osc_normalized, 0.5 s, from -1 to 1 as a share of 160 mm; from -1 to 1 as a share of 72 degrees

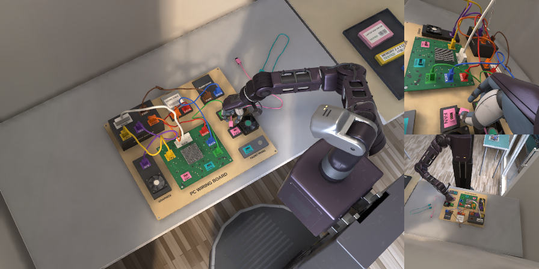R 424 -83 67, -24 11 -96, 77 62 -12, 11, tips 13 23 104, 12 55 105, 5 37 63, -8 34 56, -18 33 50. Base. Camera -14 502 1583, 28 -29 -92, -66 -75 3

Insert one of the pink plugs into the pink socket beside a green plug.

[0.038, -0.034, -0.193, 0.002, 0.001, 0.018, 0.73, 0.000, 0.000, 0.000, 0.000, 0.000, 0.000, 0.000, 0.000, 0.000, 0.000, 0.000, 0.000, 0.000, 0.000, 0.000, 0.000, 0.000, 0.000]
